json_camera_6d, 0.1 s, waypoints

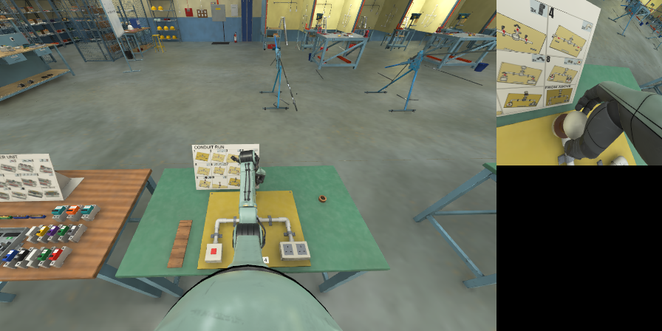R 21 112 976, -19 83 53, 66 -29 69, 66, tips 19 13 149, 31 98 150, 8 99 150, -13 48 79. Base. Head 0 45. Camera 891, 0 -71 -71
{"arm": {"position": [0.021, 0.112, 0.976], "rotation": [-0.725, -0.483, 0.490, 0.660, -0.287, 0.694], "gripper": 0.066, "thumb": [0.019, 0.013, 0.149], "index": [0.031, 0.098, 0.150], "middle": [0.008, 0.099, 0.150], "ring": [-0.013, 0.048, 0.079]}, "base": [0.000, 0.000, 0.000], "head": [-0.001, 0.784]}

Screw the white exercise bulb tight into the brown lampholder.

{"arm": {"position": [0.020, 0.111, 0.976], "rotation": [-0.957, -0.208, 0.202, 0.279, -0.466, 0.840], "gripper": 0.066, "thumb": [0.019, 0.013, 0.149], "index": [0.031, 0.098, 0.150], "middle": [0.008, 0.098, 0.150], "ring": [-0.013, 0.048, 0.079]}, "base": [-0.001, 0.000, 0.000], "head": [0.001, 0.788]}
